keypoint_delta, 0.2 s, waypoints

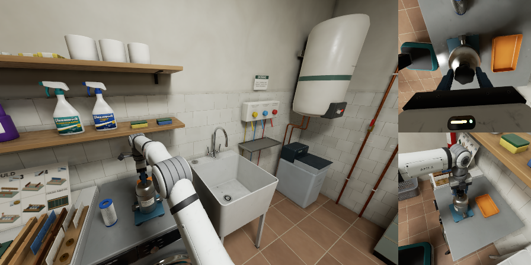R -308 482 611, 0 100 0, -40 0 92, 53. Camera 721, 0 33 94, 100 0 0

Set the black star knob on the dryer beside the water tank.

R500500499
